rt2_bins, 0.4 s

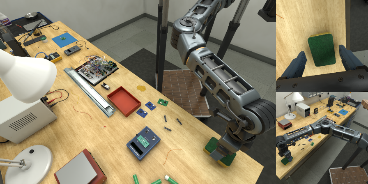R 970 -114 58, -1 0 -100, -72 70 0, 84. Camera 1158 -373 603, -64 -8 -77, -4 100 -7

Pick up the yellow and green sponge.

0 130 130 104 128 128 128 28
